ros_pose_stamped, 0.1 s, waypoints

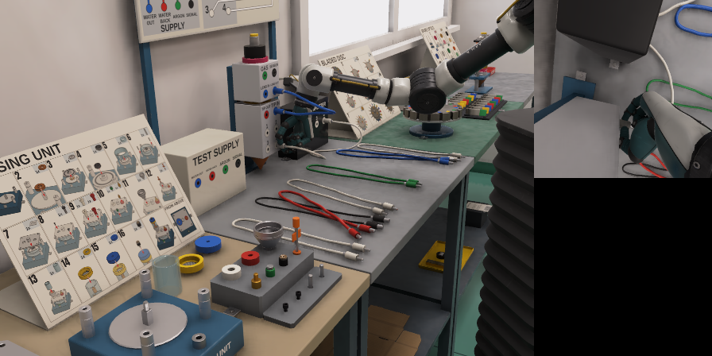R 574 -511 76, 79 27 -56, -50 -24 -83, 1, tips 13 36 105, 18 58 108, 7 45 63, -10 43 56, -22 42 51. Base. Camera 904 1006 548, -18 -92 -34, -98 20 -4
pose: {position: {x: 0.5741, y: -0.5111, z: 0.0758}, orientation: {x: -0.735, y: 0.488, z: -0.285, w: 0.375}}
gripper: {position: 0.0007}
thumb: {thumb_x: 0.0130, thumb_y: 0.0358, thumb_z: 0.1054}
index: {index_x: 0.0184, index_y: 0.0579, index_z: 0.1082}
middle: {middle_x: 0.0067, middle_y: 0.0450, middle_z: 0.0626}
ring: {ring_x: -0.0099, ring_y: 0.0428, ring_z: 0.0556}
little: {little_x: -0.0219, little_y: 0.0417, little_z: 0.0508}
base: {forward: 0.0000, left: 0.0000, turn_left: 0.000}

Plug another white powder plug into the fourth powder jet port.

pose: {position: {x: 0.5759, y: -0.5116, z: 0.0769}, orientation: {x: -0.745, y: 0.461, z: -0.304, w: 0.375}}
gripper: {position: 0.0000}
thumb: {thumb_x: 0.0203, thumb_y: 0.0549, thumb_z: 0.0936}
index: {index_x: 0.0229, index_y: 0.0377, index_z: 0.0946}
middle: {middle_x: 0.0067, middle_y: 0.0446, middle_z: 0.0640}
ring: {ring_x: -0.0101, ring_y: 0.0426, ring_z: 0.0556}
little: {little_x: -0.0213, little_y: 0.0412, little_z: 0.0512}
base: {forward: 0.0001, left: 0.0000, turn_left: 0.001}
